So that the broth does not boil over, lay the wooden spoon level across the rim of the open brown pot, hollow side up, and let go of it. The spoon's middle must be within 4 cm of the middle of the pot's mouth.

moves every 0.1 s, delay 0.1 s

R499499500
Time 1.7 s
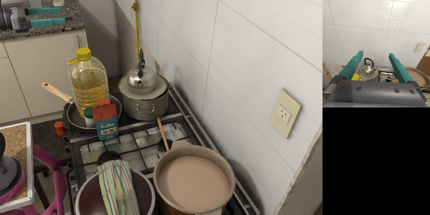C540 R425594473592509538539500408080e356548361

R504507498496500500500
R513519495489501501500
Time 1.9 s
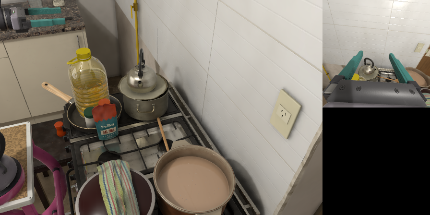C540 R425595473592509538539498408080e356548361

R520529492484501502500
R523533490481501503500
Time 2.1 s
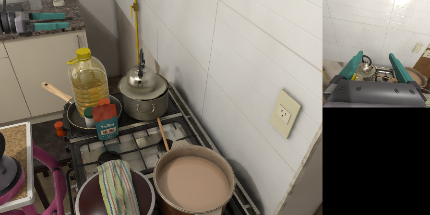C540 R430601472592515536538488408080e357548363

R524534488480500504500
R525535489480500505500
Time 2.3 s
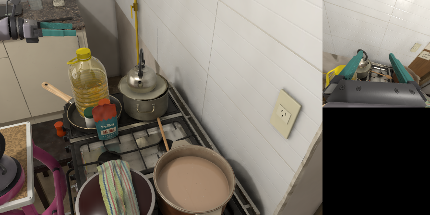C540 R435608469592522533538476411080e357547365

R525535489481500505500
R526535489481499506500
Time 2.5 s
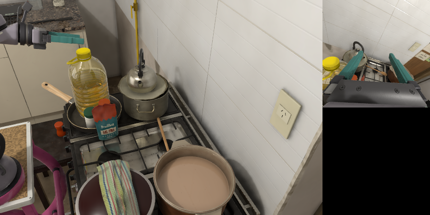C540 R440616467591530529539465415080e358547368

R526535487481498506500
R526536487481497506500
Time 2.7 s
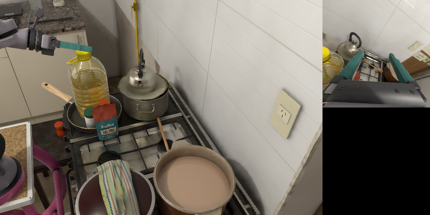C540 R446623464589538526542455421080e360546372

R527537487482497507500
R528537488482496507500
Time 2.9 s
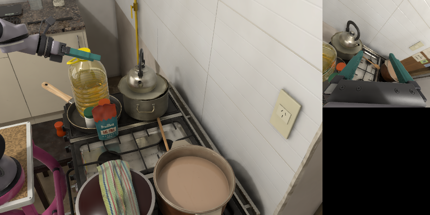C540 R452631461586545522546447429080e363545377

R528538487482495507500
R529539487482494507460
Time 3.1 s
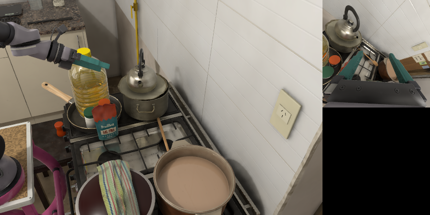C540 R458639459583552519551441438080e366544382

R529540487482494507460
R530541487483493507460
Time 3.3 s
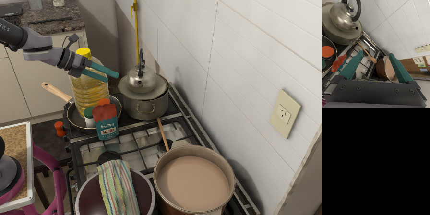C540 R465648456579559515557436448078e371544389

R530542486483491506460
R531544485484490506483
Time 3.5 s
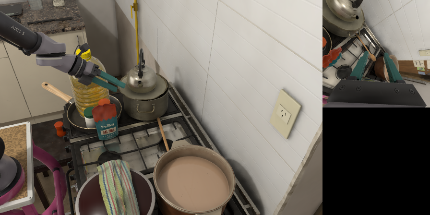C540 R471657453576564512563433460038e377545397

R532545486485490506500
R532545487486490505500
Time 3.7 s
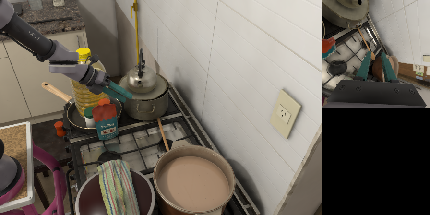C540 R478667450572569510568433472030e386547405

R530545487487489504500
R530546487488488503500
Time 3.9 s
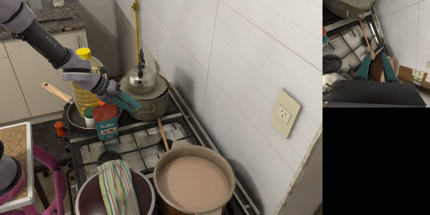C540 R485676447569572509572433484030e395550412

R529546487489488503500
R529546489491488502500
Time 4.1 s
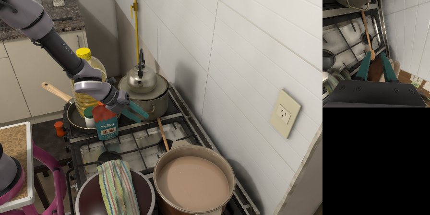C540 R491686444566574509575434496030e406555417

R525542490493488501500e555525501
R522537491495490501500e552524489
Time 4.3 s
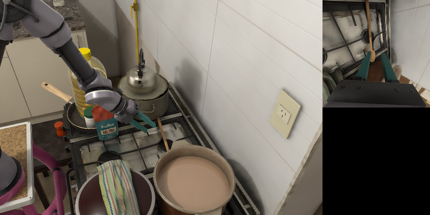C540 R497696442565576510575435507030e417560418

R518530493497492500500e545521483
R513524495498493500500e536518482
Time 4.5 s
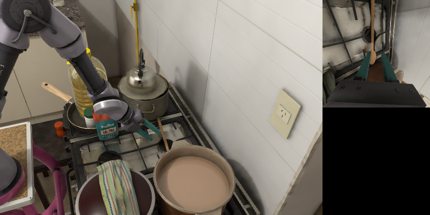C540 R501703441564576512575435513030e427565414

R508514498e523512486
R503505499500498500500e510505493
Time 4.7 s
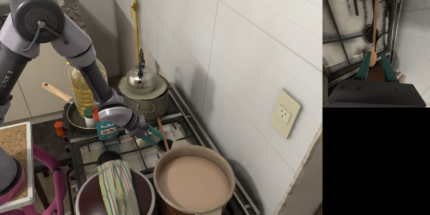C540 R503707440563576513575435516030e433568411

Re502501498
hold
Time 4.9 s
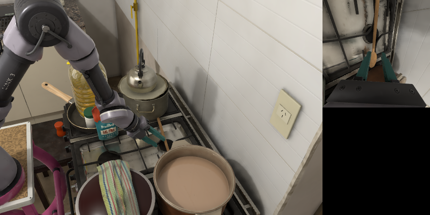C540 R504707440563576514575435516030e433568411

hold
hold
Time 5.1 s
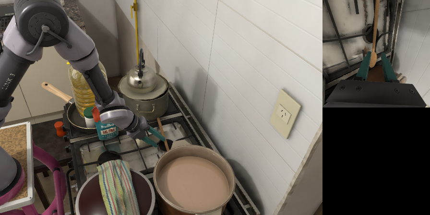C540 R504707440563576514575435516030e433568411

hold
R498497501
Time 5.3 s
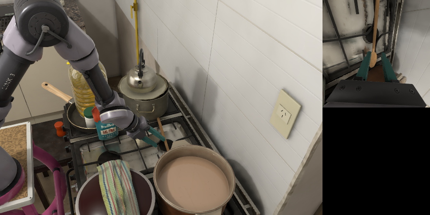C540 R504707440563576514575435516030e433568411

hold
hold
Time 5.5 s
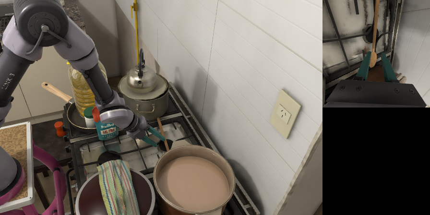C540 R503707440563576514575435516030e433568411

hold
R503510501e514510495
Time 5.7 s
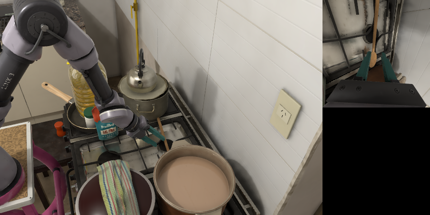C540 R503707440563576514575435516030e433568411

R508521503e528520490
R513526503e533525489
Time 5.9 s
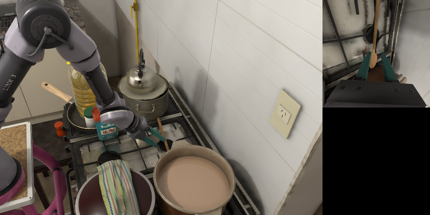C540 R505711441563576514575435516030e438572409

R514523504e529524490
R513519504e525522490
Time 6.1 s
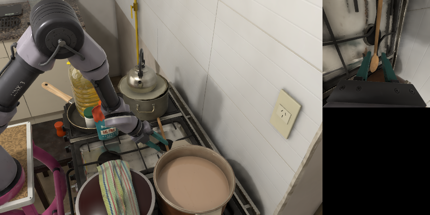C540 R508716441563576514575436516030e444577407

R511515503e519518494
R509511502e513513498
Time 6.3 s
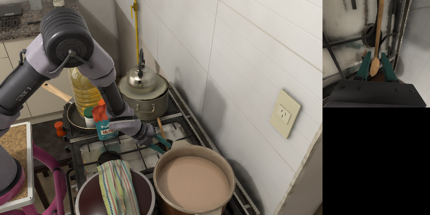C540 R511720442563576514575435516030e448581406

R507508502
hold
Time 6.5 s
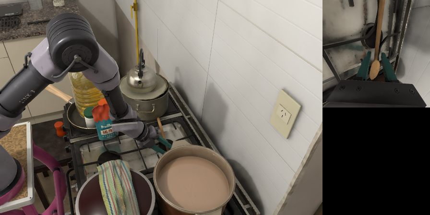C540 R513722442563576514575435516030e450583406

R500500501
hold
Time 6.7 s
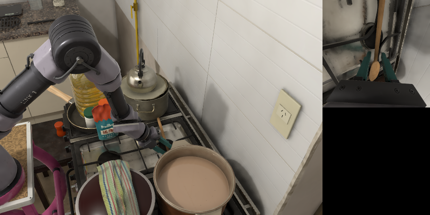C540 R513722442563576514575435516030e451583406

R499499500500500500470
hold
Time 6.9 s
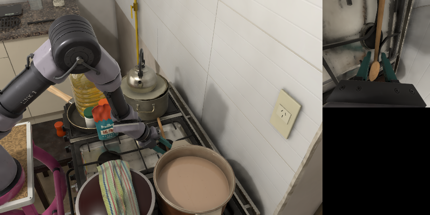C540 R513723442563576514575435516030e451583406

hold
hold
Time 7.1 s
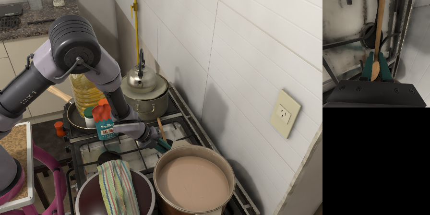C540 R513723442563576514575436516010e451583406

hold
hold
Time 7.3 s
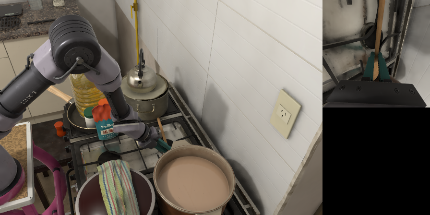C540 R513723442563576514575436516010e451583406

R498494501500502500500
R497487502500505500500
